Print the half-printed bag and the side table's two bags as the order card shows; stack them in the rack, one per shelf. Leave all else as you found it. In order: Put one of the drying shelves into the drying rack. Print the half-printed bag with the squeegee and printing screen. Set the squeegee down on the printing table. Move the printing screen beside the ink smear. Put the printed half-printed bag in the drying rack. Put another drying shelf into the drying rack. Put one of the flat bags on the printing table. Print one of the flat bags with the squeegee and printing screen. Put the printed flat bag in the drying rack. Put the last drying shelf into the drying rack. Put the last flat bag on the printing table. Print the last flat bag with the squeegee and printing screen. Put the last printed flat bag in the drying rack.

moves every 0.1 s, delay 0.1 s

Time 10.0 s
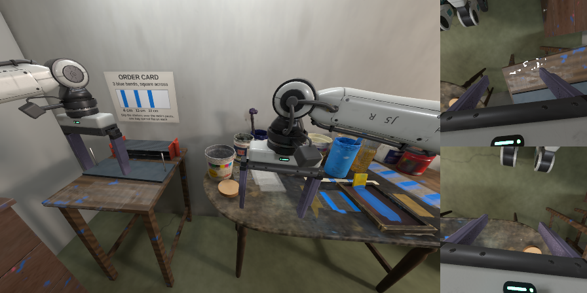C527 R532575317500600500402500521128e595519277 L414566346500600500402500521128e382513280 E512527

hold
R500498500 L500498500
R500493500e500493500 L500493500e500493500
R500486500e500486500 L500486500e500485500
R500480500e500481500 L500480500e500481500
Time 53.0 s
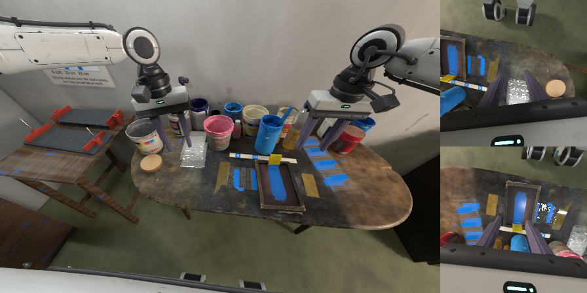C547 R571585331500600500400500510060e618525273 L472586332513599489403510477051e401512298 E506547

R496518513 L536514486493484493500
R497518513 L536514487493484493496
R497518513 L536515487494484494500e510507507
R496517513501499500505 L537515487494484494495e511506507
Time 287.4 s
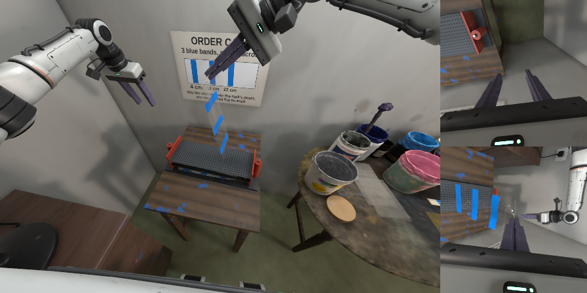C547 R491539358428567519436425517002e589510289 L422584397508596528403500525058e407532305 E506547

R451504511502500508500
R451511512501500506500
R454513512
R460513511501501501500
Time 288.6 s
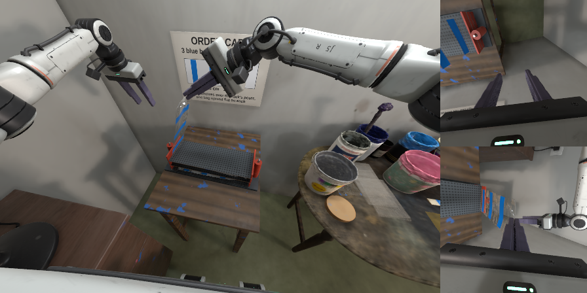C547 R479560361422559521443419515002e585523295 L422583397508596528403500525058e406532305 E506547

R514544496497500491500
R507548498497500489500
R506549498497500487500
R511547496497500486500
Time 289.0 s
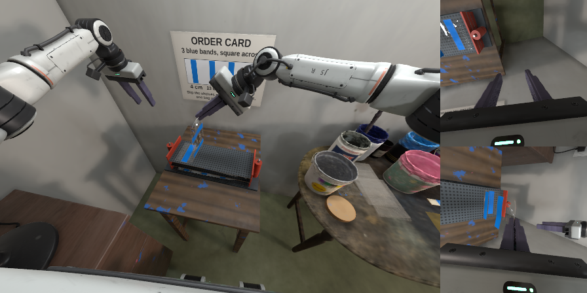C547 R483577360430570518433428518002e584526295 L422583397508596528403500525058e406532305 E506547

R527540493496500485500e497493500
R541533490496500484500
R546532488496500483500 L500500500
R545536488495500482500
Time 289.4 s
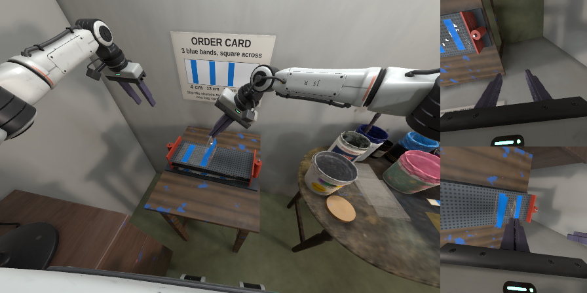C547 R496595356448585514418447521002e583525295 L422584397508596528403500525058e406532305 E506547

R543537489495500481500
R541538489495500482500
R537537489496500482500
R532536491496500482500
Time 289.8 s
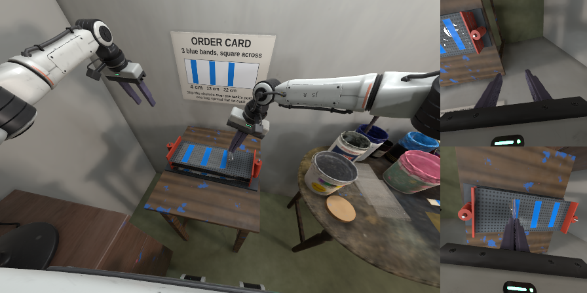C547 R515612351473596507407472525002e584524295 L422584397508596528403500525058e407532305 E506547

R523532494495500481500
R516527496495500482500
R509518497498500489500e479504504
R504512498e493501501
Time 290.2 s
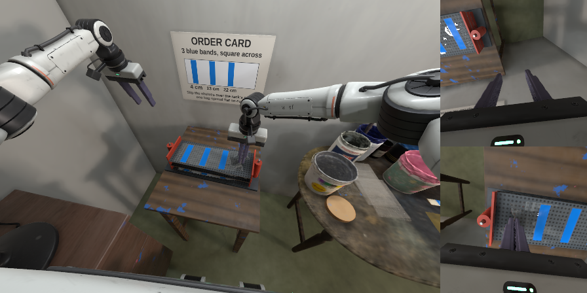C547 R524625348499600500403499525002e574527298 L422584397508596528403500525058e407532305 E506547

R501506500
R500504500
hold
hold
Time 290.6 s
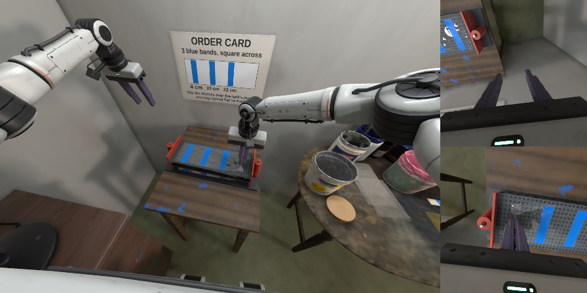C547 R525627348500600500403500525002e572528298 L422584397508596528403500525058e407532305 E506547

hold
hold
hold
R505502499500500500524 L503499493
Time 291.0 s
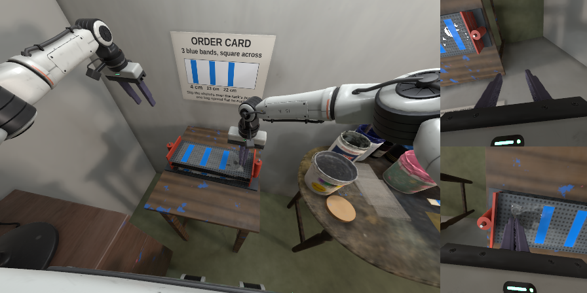C547 R525627348500600500403500525002e572528298 L422584397508596528403500525058e407532305 E506547

R509502497 L507499486498499501500
R507502497 L509499481497498501500
R503502499 L511498479497498500500
L512498477496498500500
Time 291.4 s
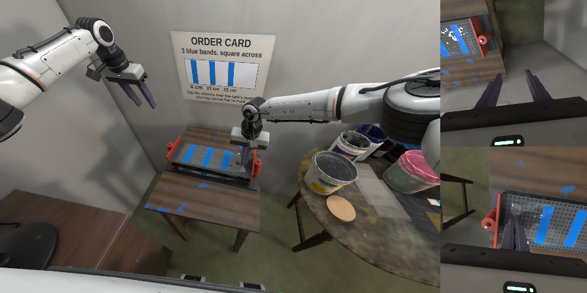C547 R527627347500600500403500526002e574527298 L425583390506596526403500523058e402532303 E506547

R501500500 L514499475495498500500
R501490500 L514499473495499501500e491496494
R500476500 L514498472495499501500
R501462499 L514497472495498500500
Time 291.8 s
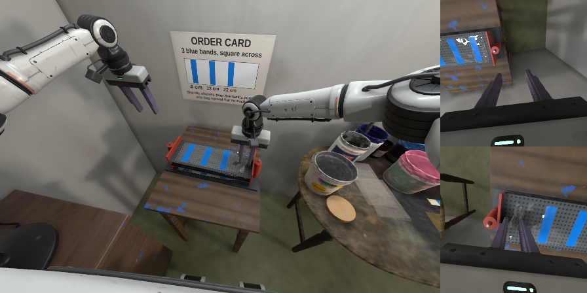C547 R528624347500600500403500525026e574526298 L431582379504598520402500521058e397532299 E506547

R505455497 L514497472496498500500
R515457492499499500500 L514498472496498500500
R527463487499497500500 L514498472495498500500
R535470483500496500500 L514498473495498501500
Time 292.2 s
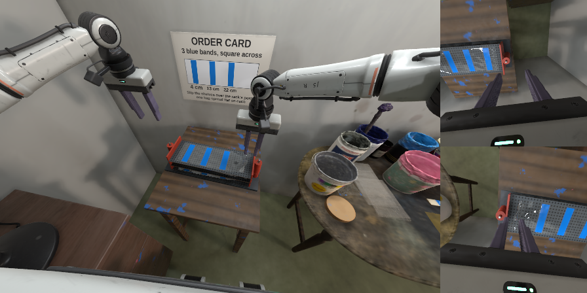C547 R533606345500600500403500524026e580516294 L437581366503599514402500517058e394532297 E506547

R538474481500496500500e537480477 L515498472495498501500
R538475481499497500500e535482475 L514497472495498500500
R539476480499497500500e534486474 L513497473495498500500
R540476480499496500500e533489472 L513498475496498501500
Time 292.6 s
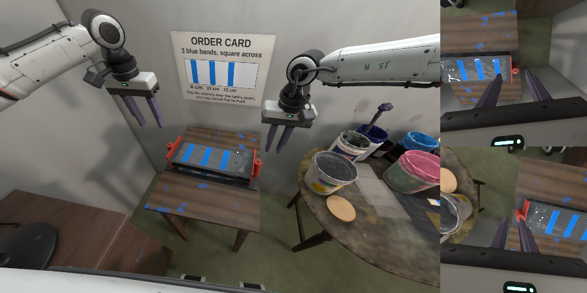C547 R549594336500600501402500519026e597507284 L443580354502600508401500514058e393532296 E506547

R539476481499496500500 L512498476496499501500
R537476482499496499500 L511498480496499500500
R534478483499497499500 L509499483497499500500e499496499
R526484487500498499500 L507499486497499500500
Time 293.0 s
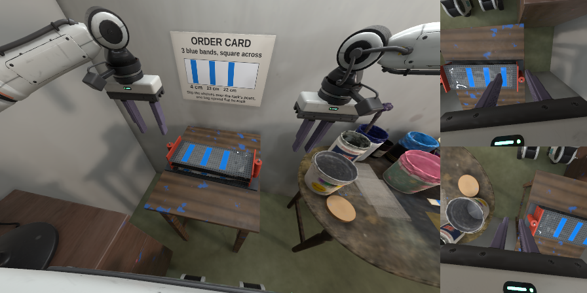C547 R566583328500600501401500513026e611503271 L448579344500600502401500512058e392532296 E506547

R518490491500498500500 L505499489
R509495496499499500500
hold
L500500500
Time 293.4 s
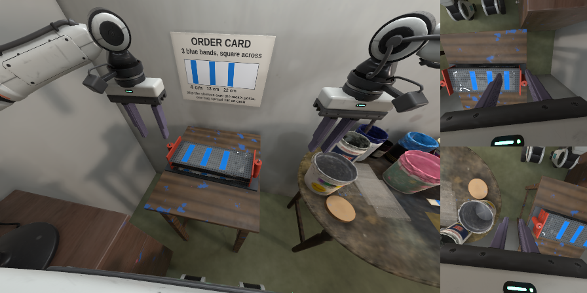C547 R573579324500600500401499511026e617503264 L450579340500600500401500511058e392531296 E506547

hold
hold
hold
hold
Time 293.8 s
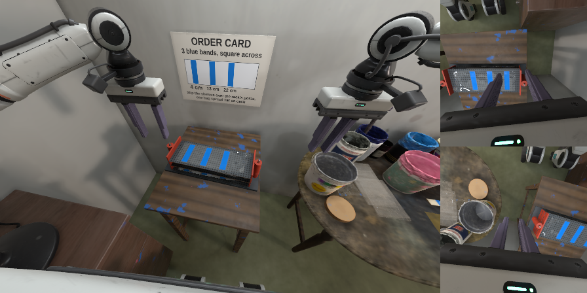C547 R573579325500600500401500511026e617503264 L450579340500600500401500511058e392531296 E506547

hold
hold
hold
hold
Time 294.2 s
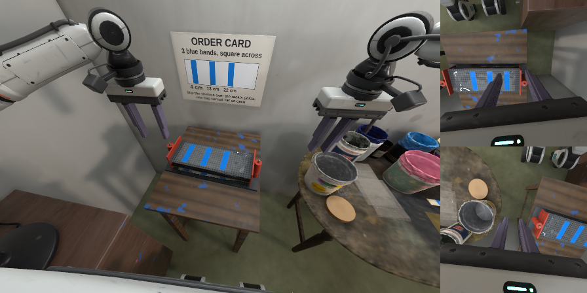C547 R573579325500600500401500511026e617503264 L450579340500600500401500511058e392531296 E506547

hold
hold
hold
hold
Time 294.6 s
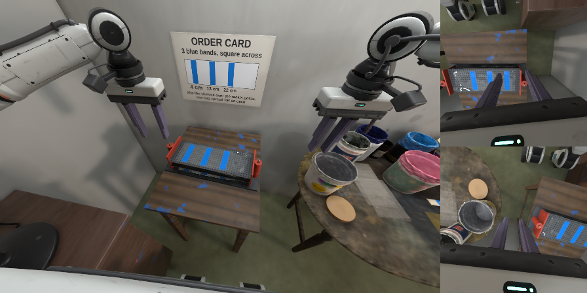C547 R573579325500600500401500511026e617503264 L450579340500600500401500511058e392531296 E506547

hold
hold
hold
hold
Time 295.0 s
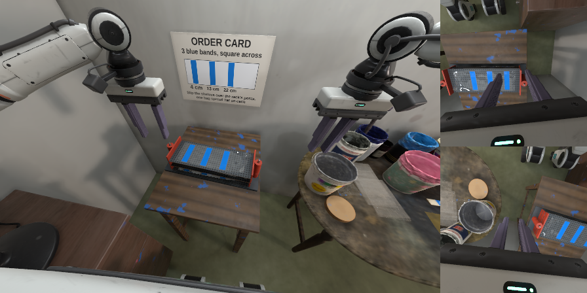C547 R573579325500600500401500511026e617503264 L450579340500600500401500511058e392531296 E506547

done
